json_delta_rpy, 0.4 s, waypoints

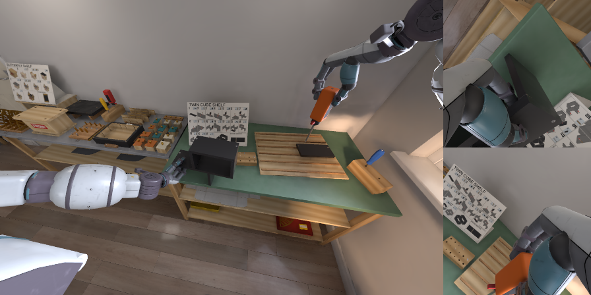R 632 -236 534, 3 1 -100, 94 34 3, 33, tips 2 29 150, 31 77 154, 8 88 155. L 603 311 121, 97 -26 0, 0 0 100, 10, tips 20 -36 155, 30 -66 153, 6 -66 154. Base. Camera 130 14 756, 70 12 -71, 17 -99 0

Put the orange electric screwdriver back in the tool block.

{"right": {"position": {"x": 4.4, "y": -25.7, "z": -9.9}, "rotation": {"roll": 0.0, "pitch": 0.0, "yaw": -1.0}, "grip": 0.15, "thumb": {"thumb_x": 12.7, "thumb_y": 39.4, "thumb_z": -11.3}, "index": {"index_x": -1.3, "index_y": -19.2, "index_z": -8.0}, "middle": {"middle_x": -0.8, "middle_y": -17.2, "middle_z": -6.1}}, "left": {"position": {"x": -0.3, "y": -0.3, "z": 0.6}, "rotation": {"roll": 0.0, "pitch": -0.1, "yaw": 0.0}, "grip": 0.00, "thumb": {"thumb_x": 1.2, "thumb_y": -19.0, "thumb_z": -5.0}, "index": {"index_x": -0.6, "index_y": 9.8, "index_z": -3.9}, "middle": {"middle_x": 0.6, "middle_y": 5.8, "middle_z": -2.1}}}
